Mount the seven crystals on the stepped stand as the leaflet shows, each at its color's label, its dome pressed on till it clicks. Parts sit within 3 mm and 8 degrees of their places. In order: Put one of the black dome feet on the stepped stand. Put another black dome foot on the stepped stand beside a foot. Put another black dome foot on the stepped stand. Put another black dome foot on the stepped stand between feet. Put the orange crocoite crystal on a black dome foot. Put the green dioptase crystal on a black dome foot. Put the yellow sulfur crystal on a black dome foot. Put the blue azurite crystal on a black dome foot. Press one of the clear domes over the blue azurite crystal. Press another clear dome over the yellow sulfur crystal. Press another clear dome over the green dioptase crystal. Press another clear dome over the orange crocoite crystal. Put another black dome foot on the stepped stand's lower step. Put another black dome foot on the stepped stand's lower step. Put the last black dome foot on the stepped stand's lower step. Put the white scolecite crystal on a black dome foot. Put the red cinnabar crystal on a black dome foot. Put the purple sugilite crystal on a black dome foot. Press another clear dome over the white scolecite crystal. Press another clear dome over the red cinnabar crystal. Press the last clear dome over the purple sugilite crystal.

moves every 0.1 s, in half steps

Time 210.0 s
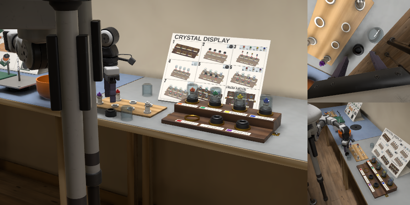C517 R461620657501600500534500406064e373566676

R496522502
R500514500
R502506501
hold
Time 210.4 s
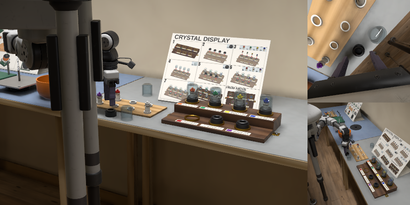C517 R460623657500600500534500406064e372568675

hold
R500500500
hold
R500510500e498514499
R502528501
R502540501
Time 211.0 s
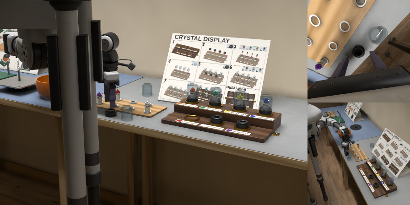C517 R460626657500600500535500406064e372570675

R502538501
R500530500
R500522500
R500512500
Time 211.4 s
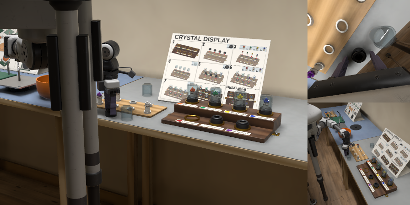C517 R461633657500600500535500406064e372573675

hold
R500500500
hold
hold
R500500500500500500475
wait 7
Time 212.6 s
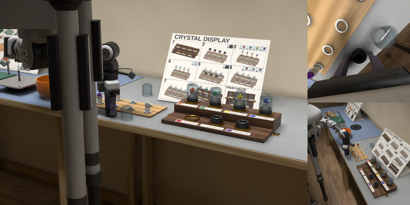C517 R461633657500600500535500406050e372573675

hold
hold
R500490500
R500472500
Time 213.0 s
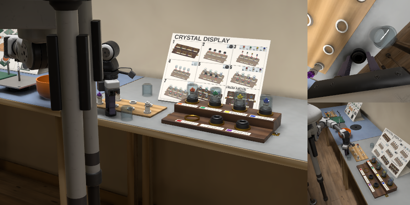C517 R461632657500600500535500406043e372573675

R505448496500498500500
R512426491500492500500
R529422482500486500500e540468523
R551436468500480500500
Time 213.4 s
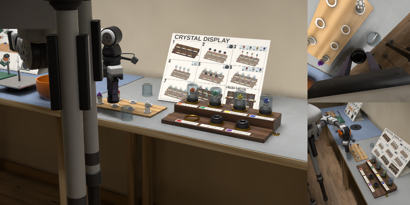C517 R465617654500600501541500409043e376566677

R571460458498478499500
R581482456498478499500
R587492460498476499500
R592496467500476500500
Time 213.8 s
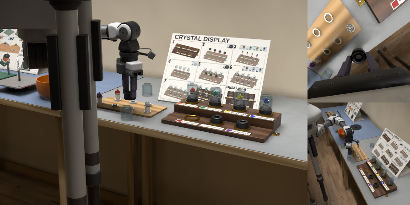C517 R482613646500600500556500417043e398562685

R596496475500476500500
R597496478498478499500
R596496482500478497500e602498497
R596496485501478498500e599496492
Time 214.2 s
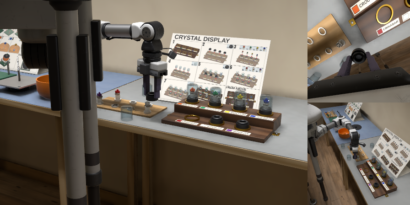C517 R502613641500600500569500428043e421560686

R597496488501476498500e595494486
R598494489498476499500e590498483
R598496489498476499500
R598500489501478498500
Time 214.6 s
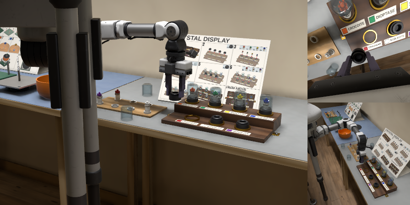C517 R523612639499600500581500441043e441559682

R587508490501480498500
R570516493500482497500
R546524495500488497500
R521526498
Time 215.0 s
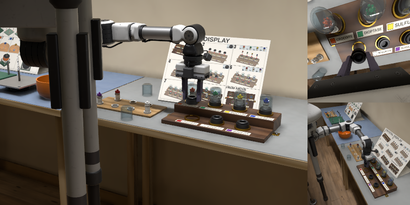C517 R536616638500600500587500450043e454560677

R506522499
R500514500500500500500
R499506502
hold
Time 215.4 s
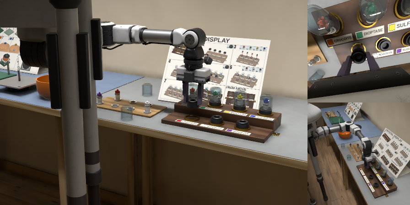C517 R536618638500600500587500450043e455561677

hold
hold
R498524499
R497546500
R499550502
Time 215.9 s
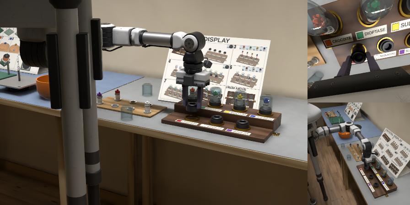C517 R536622637500600500587500450043e455563677

R500540500
R500530500
R500520500
R500510500
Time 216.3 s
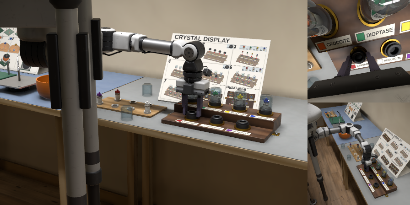C517 R536630638500600500587500450043e454567677

hold
hold
R500504500500500500519
hold
hold
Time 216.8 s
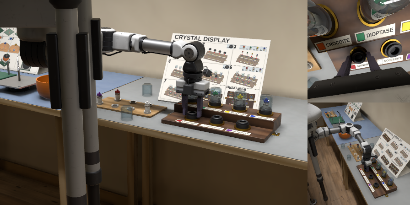C517 R536630638500600500587500450052e455567677

hold
hold
hold
R500488500
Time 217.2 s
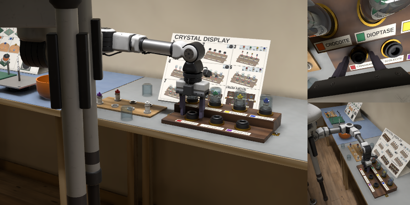C517 R536630638500600500587500450062e455567677

R500470500
R494450508
R484436521
R470442540
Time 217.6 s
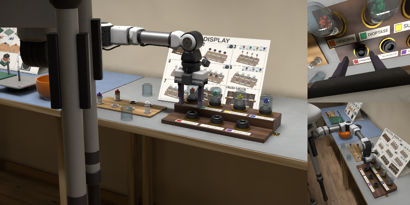C517 R534619641500600500587500450062e453562678

R455460556
R441480558
R430486553
R422488541e420502520
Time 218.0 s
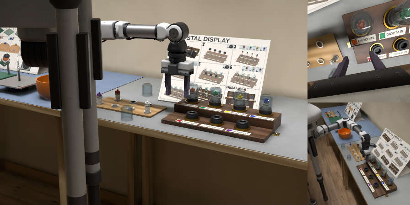C517 R521614652501600500587499450062e438559683

R418488533
R416490529
R414488528
R419498522
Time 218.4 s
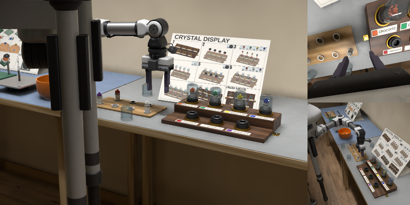C517 R505612657501600500587499450062e419559686

R431510518
R455520514
R480526507
R496522502
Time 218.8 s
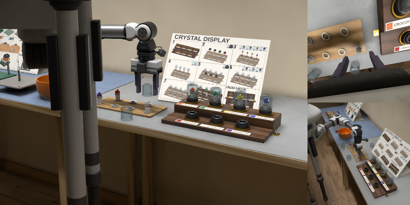C517 R495616660501600500587499450062e408561686

R500514500
R500508500
hold
hold
hold
